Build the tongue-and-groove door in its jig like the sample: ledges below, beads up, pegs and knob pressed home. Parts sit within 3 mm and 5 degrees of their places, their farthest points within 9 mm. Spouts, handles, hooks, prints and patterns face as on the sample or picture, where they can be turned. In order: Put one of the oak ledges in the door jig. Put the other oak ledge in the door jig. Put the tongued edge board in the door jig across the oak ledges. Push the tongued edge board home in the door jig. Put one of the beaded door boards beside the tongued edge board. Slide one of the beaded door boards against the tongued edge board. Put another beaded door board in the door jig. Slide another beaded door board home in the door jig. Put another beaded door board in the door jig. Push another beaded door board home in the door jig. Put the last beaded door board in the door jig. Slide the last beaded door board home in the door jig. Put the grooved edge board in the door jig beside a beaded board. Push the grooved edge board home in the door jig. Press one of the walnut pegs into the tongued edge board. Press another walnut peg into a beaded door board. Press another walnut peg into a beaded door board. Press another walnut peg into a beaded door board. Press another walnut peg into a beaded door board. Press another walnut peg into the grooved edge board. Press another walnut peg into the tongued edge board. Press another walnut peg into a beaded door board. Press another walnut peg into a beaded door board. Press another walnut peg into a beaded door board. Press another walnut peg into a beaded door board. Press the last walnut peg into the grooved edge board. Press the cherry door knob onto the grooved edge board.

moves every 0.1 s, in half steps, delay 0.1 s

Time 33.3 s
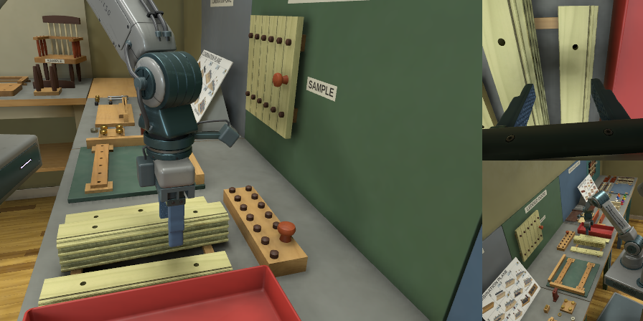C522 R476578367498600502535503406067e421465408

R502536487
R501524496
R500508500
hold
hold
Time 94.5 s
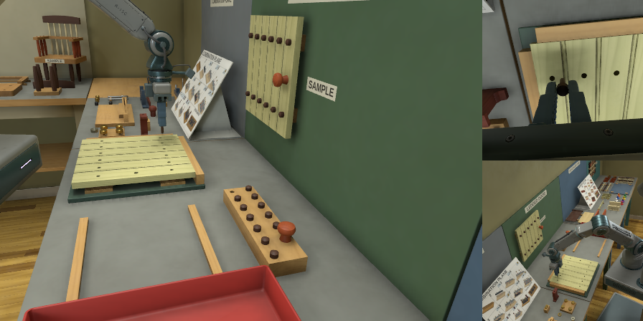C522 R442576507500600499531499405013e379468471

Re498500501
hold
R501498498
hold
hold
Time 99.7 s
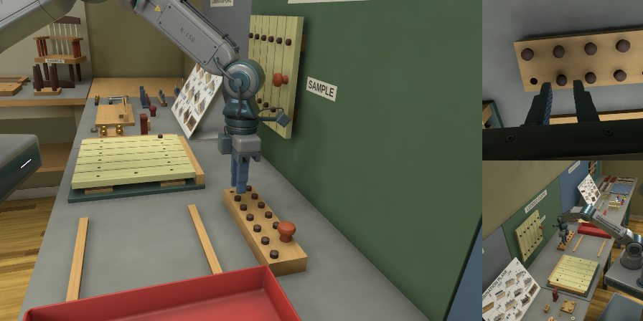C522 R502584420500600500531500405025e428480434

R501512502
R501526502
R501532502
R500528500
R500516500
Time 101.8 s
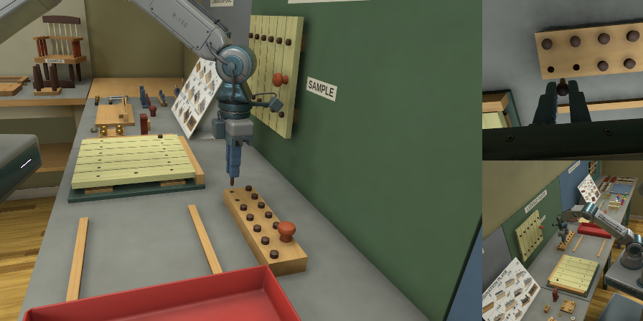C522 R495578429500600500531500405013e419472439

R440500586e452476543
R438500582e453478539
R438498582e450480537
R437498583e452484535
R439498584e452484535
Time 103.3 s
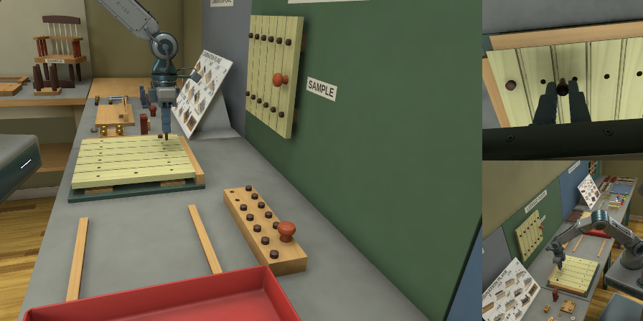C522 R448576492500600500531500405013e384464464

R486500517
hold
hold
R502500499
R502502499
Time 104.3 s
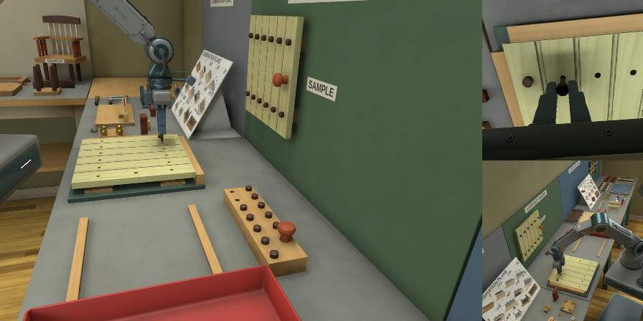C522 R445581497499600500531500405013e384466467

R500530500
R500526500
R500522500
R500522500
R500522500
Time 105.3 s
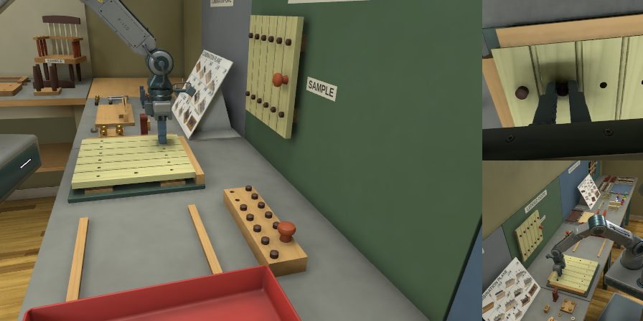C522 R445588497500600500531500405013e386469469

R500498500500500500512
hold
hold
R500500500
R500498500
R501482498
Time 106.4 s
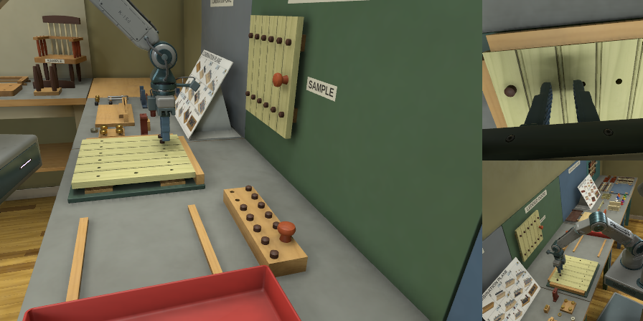C522 R452583488499600500531500405025e391466463

R560502412
R561502409
R561502409
R562502411
R562502411498500499500
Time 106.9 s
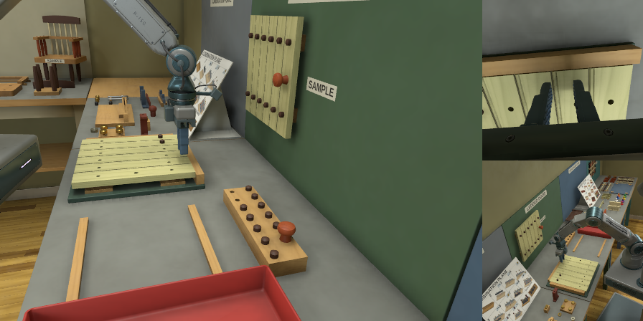C522 R468583464499600500531501405025e404467454

R560502412
R560500412e544516466
R561500409e546518464
R561502409e547520459
R560502412e547522455
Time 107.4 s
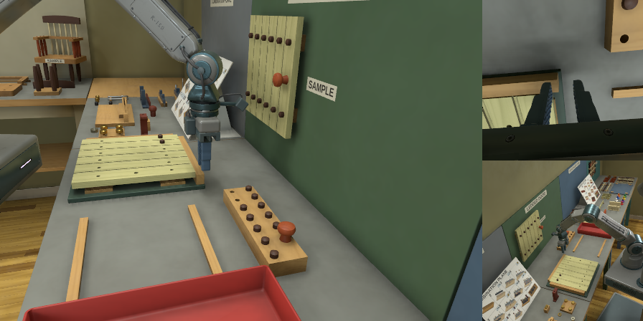C522 R483583443500600499531500405025e414470446

R560502412e547526455
R560500412e545528456
R557500415e543530454
R553500422e539530455
R541502440e529524464
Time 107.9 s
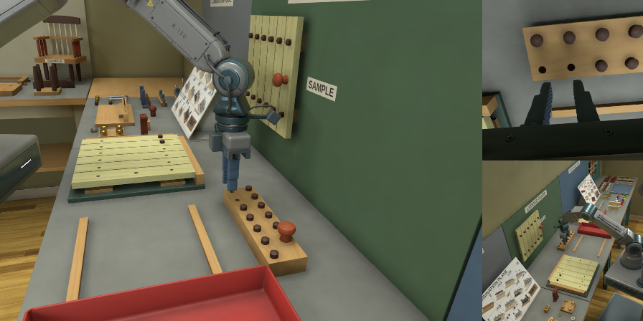C522 R500584418499600500531500405025e428479431

R526502461e521518477
R513500482
hold
hold
hold
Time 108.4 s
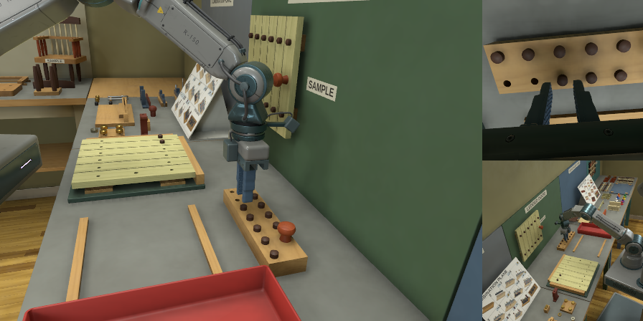C522 R505584411500600500531500405025e431481428

R500514500
R500526500
R500532500
R500526500
R498516501
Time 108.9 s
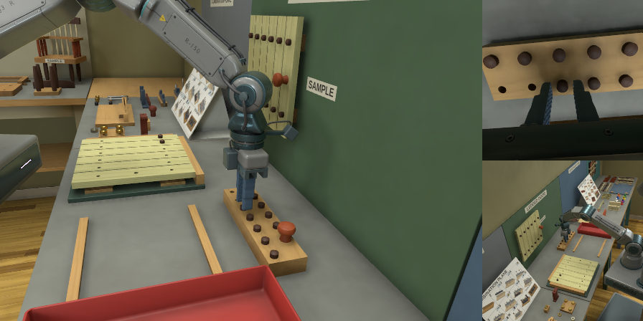C522 R505589411500600499531500405025e432483428

hold
R500500500
R500500500500500500475
hold
hold
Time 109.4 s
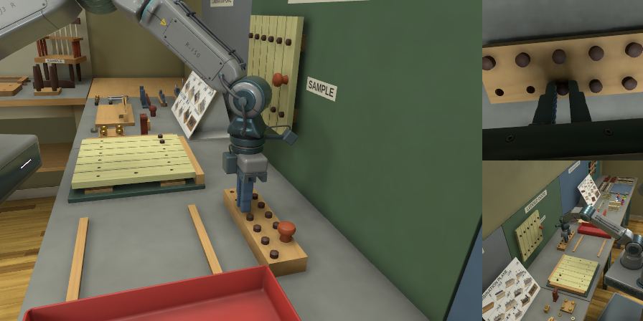C522 R505591411500600499531500405013e433485428

hold
R500498500
R500488500
R500476500
R500462500
R497456503
R487454518
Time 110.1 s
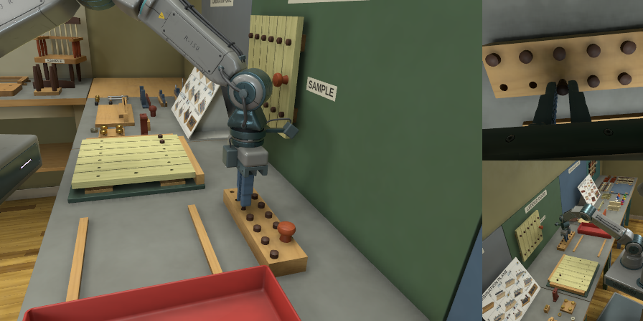C522 R505585411500600500531500405013e430481428

R471460537
R454474563
R438490582e450462550
R432498590e447466553
R432498590e445470549
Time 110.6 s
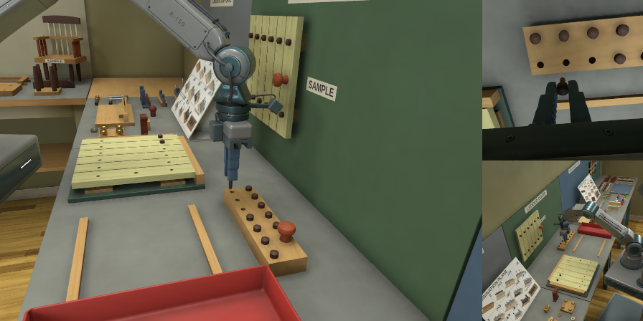C522 R494578425500600499531499405013e419471438

R432498590e446472543
R432498590e447474540
R432498590e447478540
R432498590e447482538
R432498590e448484536
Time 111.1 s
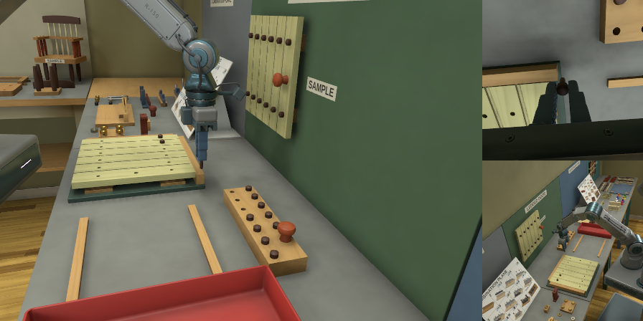C522 R476577449500600499531499405013e404464449

R432498590e449486533
R432498590e449488533
R432498590e449492531
R436498587e453496530
R442500579e456498527
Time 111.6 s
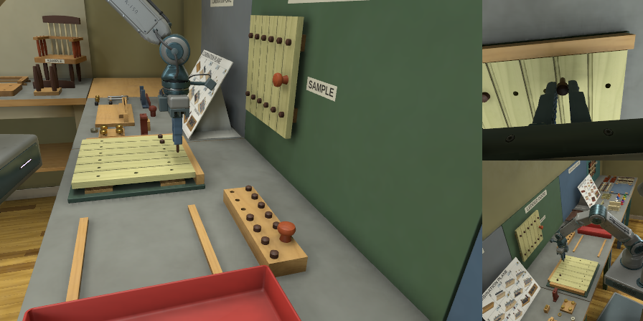C522 R458577473500600499531499405013e391462458

R455500561e466500520
R469500542502500501500e479500512
R485498521
R495498506
hold
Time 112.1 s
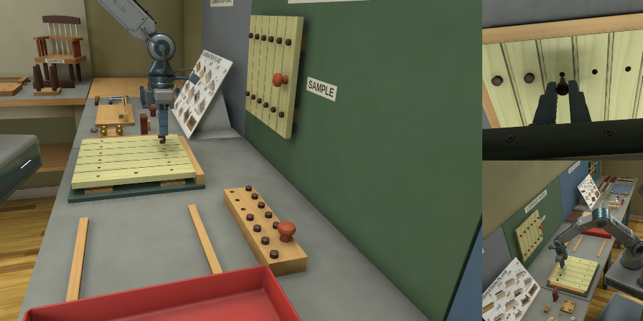C522 R449577485500600500531500405013e386462461

hold
R500514500
R500526500
R500530500
R500528500
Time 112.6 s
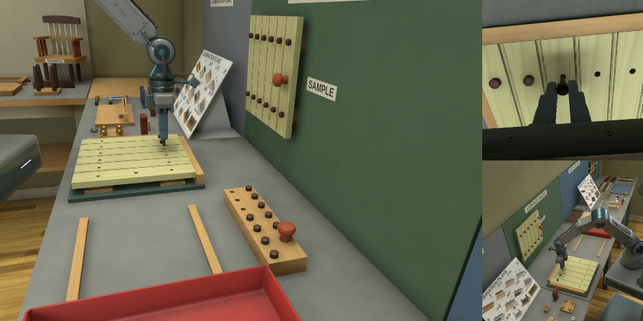C522 R449581485499600500531500405013e387463462

R500528500
R500530500
R500526500
R500522500
R500524500
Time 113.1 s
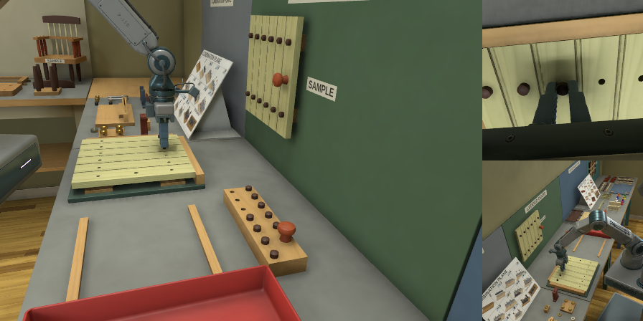C522 R449586485500600500531500405013e390466464

R500526500
R500516500
hold
hold
R500508500
R500500500
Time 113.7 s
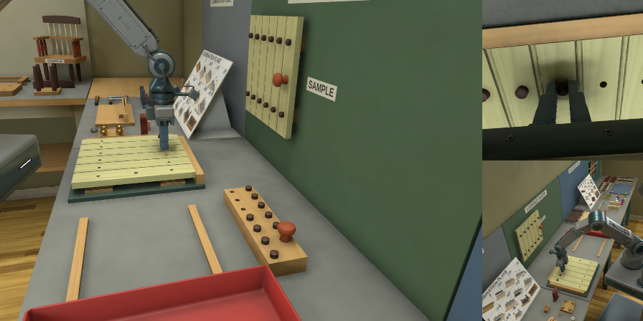C522 R449587485500600500531500405013e390467464

hold
R500498500500500500512
hold
hold
R500500500
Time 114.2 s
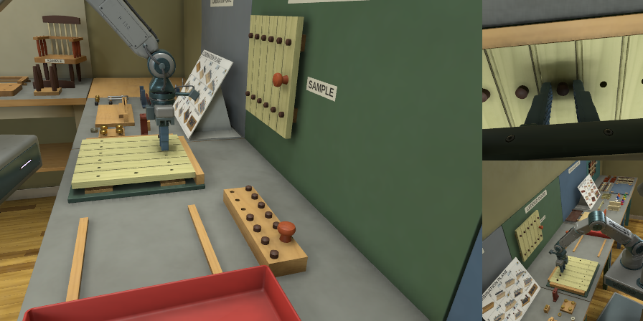C522 R449587485500600500531500405025e390467464

R500498500
R501482498
R505468490
R523474464
R544488437
R558498419
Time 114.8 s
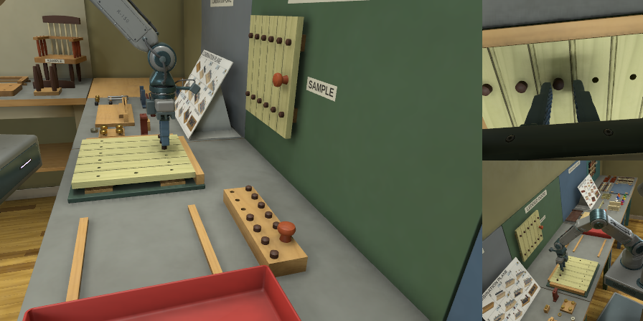C522 R452583480500600500531500405025e392464460

R560500414e542504473
R560502414
R560502414
R560502412
R560502412499500498500
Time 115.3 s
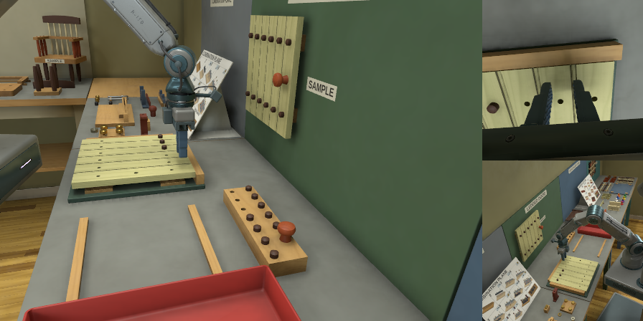C522 R468583458499600500531500405025e404465451

R560502414
R560502412
R560502412
R560502414e546524464
R560502414
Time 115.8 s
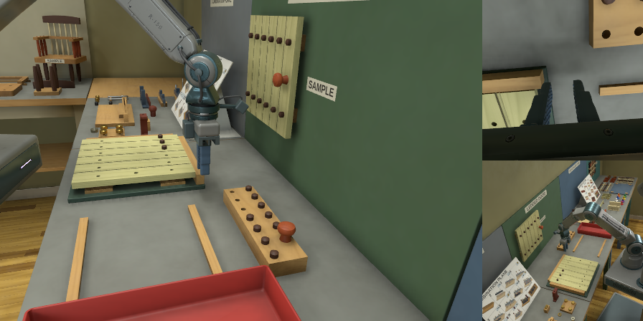C522 R483583437500600500531500405025e415469442

R560500414
R560500412
R559502414
R556502419
R550502427
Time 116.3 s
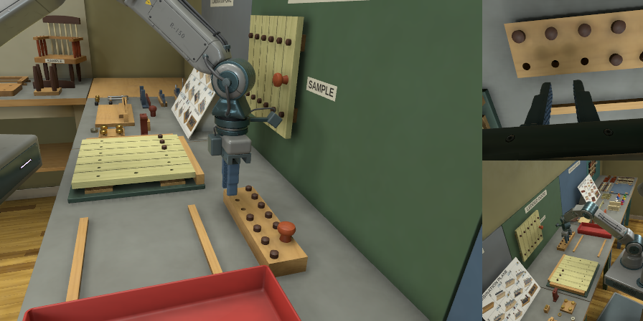C522 R500584412500600500531500405025e429479427

R540500443
R526500461
R513500480
hold
hold
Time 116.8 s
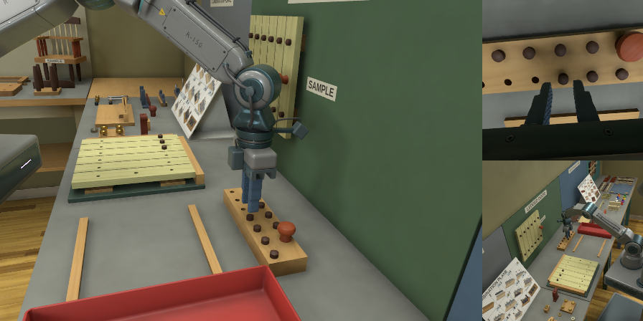C522 R508584401500600500531500405025e434483421

hold
hold
R500514500
R501526502e509518510
R501532502e509520510
R501526502e507516504
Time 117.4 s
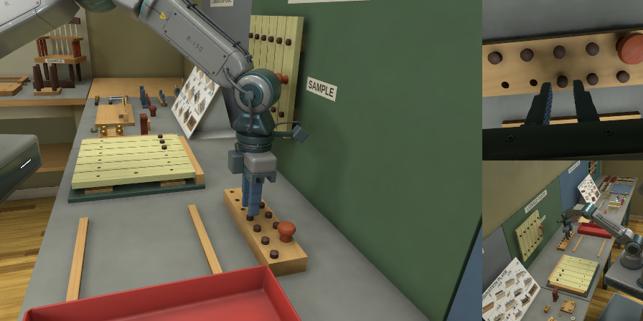C522 R508587401500600500531500405025e434485422

R500516500e504508499
hold
hold
R500500500498500501475
hold
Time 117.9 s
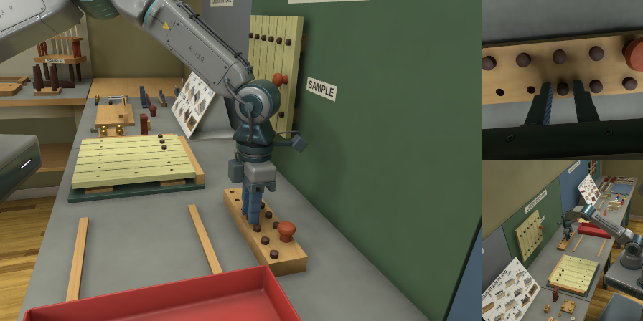C522 R508590401500600500531500405025e435487423

R500500500500500500500
hold
R500498500
R500488500
R500476500
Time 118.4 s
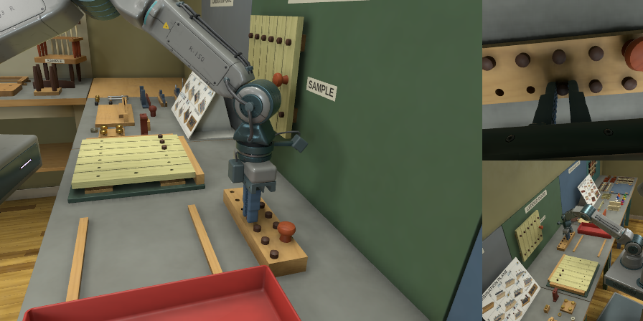C522 R508590401500600500531500405013e435487423

R498462501
R497456503
R486454517
R473460535
R455472561
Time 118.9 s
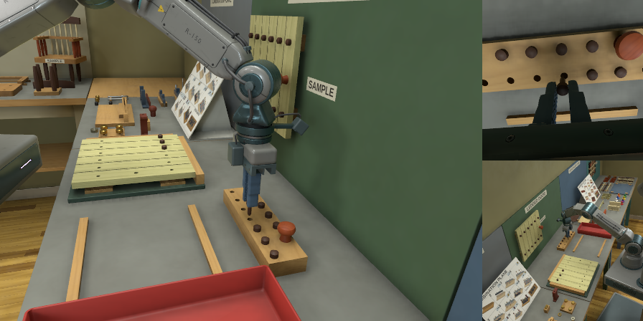C522 R506580404500600500531500405013e430479425

R440488580
R434498588
R432500588
R434498588e447468549
R434498588e447472549
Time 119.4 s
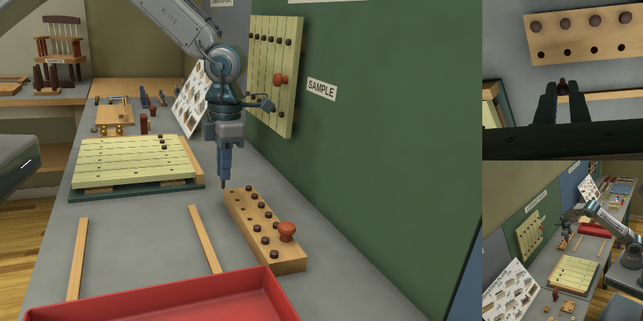C522 R490578425500600500531499405013e417468437

R434498588e448474544
R434498588e448476538
R434498588e448480536
R432498588e447482534
R432498588e447484534
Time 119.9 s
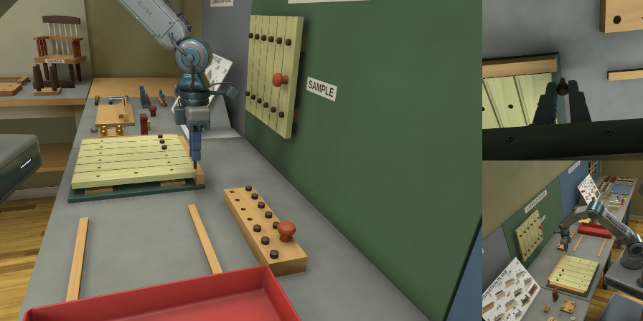C522 R474577446500600499531499405013e405463446

R433498586e449488531
R437498583e453490530
R443498575e458492527
R456500558e468496520
R470500540e479498512
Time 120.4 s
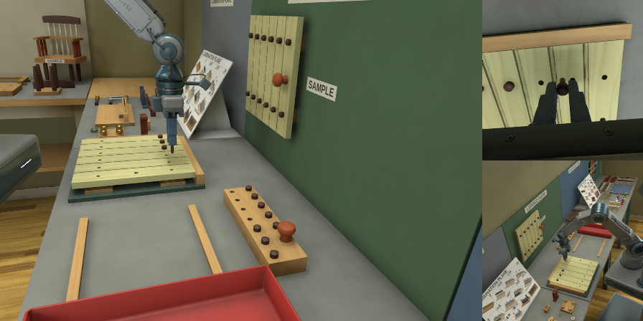C522 R455576470500600499531499405013e390459455

R485500521e489500505
Re496500501
R500500500
hold
R499502498
R500512500
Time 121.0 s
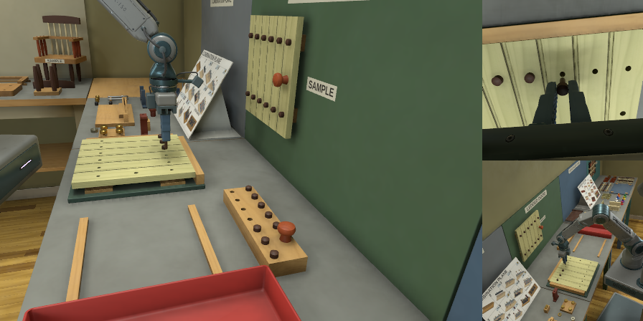C522 R453576473500600499531499405013e389459456

R500522500
R500528500
R500528500
R500528500
R500530500
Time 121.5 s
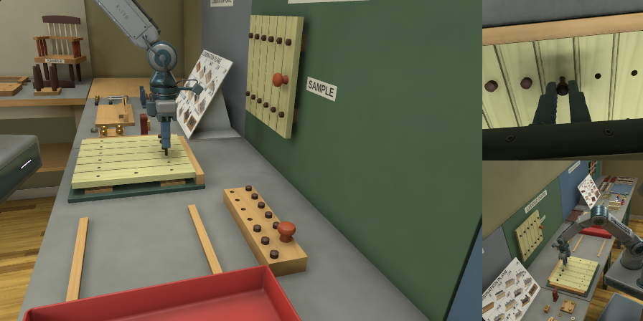C522 R453583473500600499531499405013e392463458

R500526500
R500522500
R500522500
R500522500
R500516500
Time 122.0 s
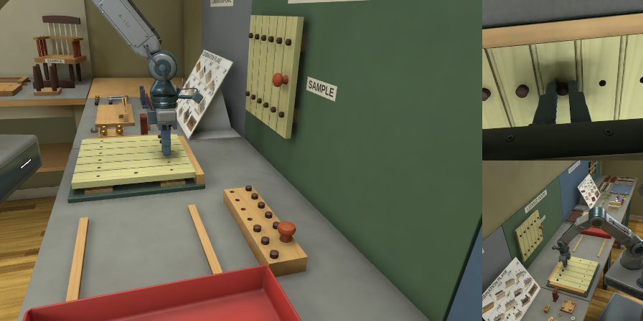C522 R453587473500600499531499405013e394465459

hold
hold
R500506500
R500500500
R500498500
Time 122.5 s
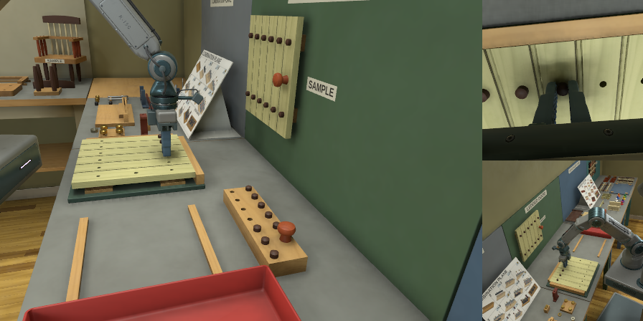C522 R453587473500600499531499405013e394464459

R500498500500500500512
hold
hold
hold
R500496500
R503480495
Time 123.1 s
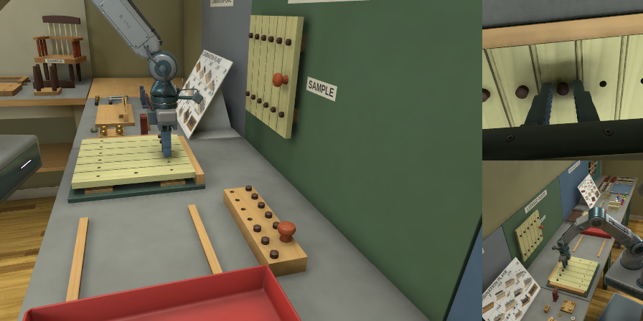C522 R453587473500600499531499405025e394464459

R509466487
R530474458
R550492429e534500474
R564502411e547508470
R565502406e551510467
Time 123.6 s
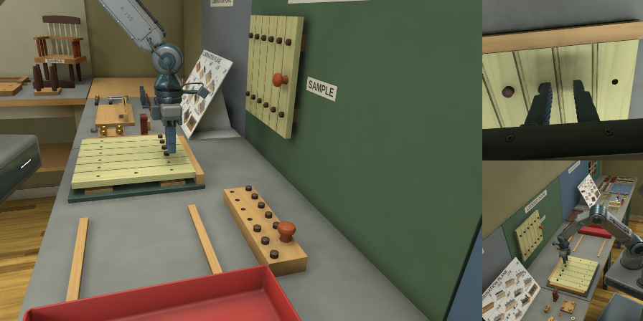C522 R459582465500600499531499405025e396462454

R565502406e553512462
R566502406e553514460
R566502406e553518460
R565502406e551522460
R565502408
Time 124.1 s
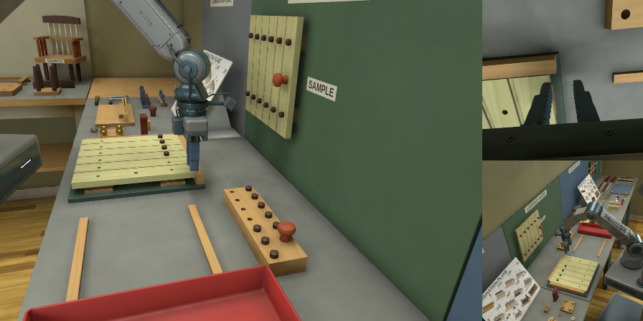C522 R476583441500600500531500405025e410466444

R565502406
R566500406
R565502406
R565502408
R565502408
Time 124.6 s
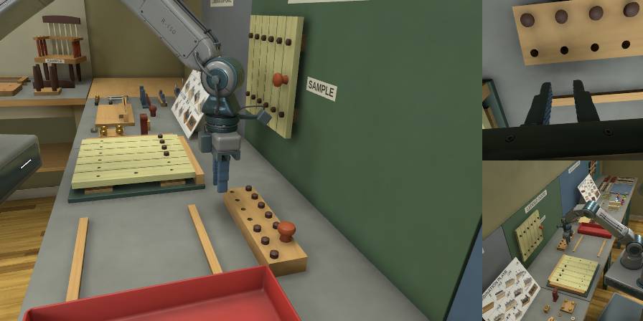C522 R494583416499600500531500405025e424473431

R562502411e544544452
R557502417e541546455
R544500437
R531500458
R515500479
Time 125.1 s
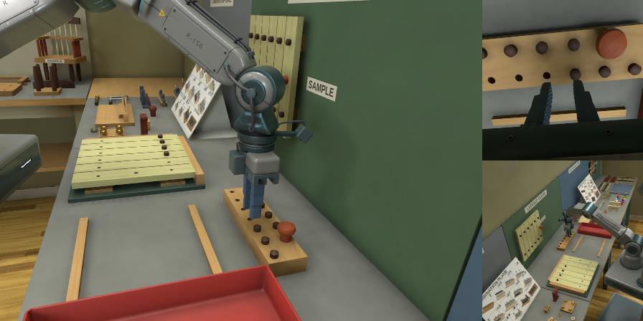C522 R509584394499600500531500405025e435484418

hold
R500500500
hold
R500502500
R500514500
R501526502
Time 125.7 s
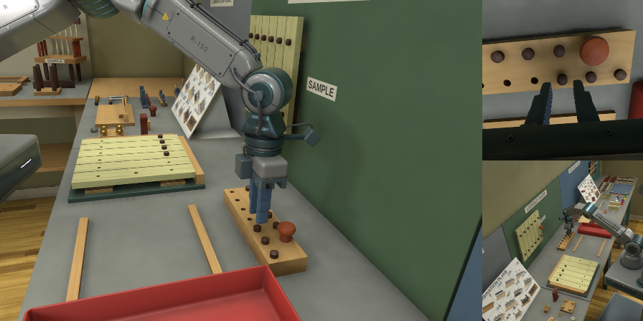C522 R511584392500600500531500405025e437487416

R501532502
R500526500
R499516498
hold
hold
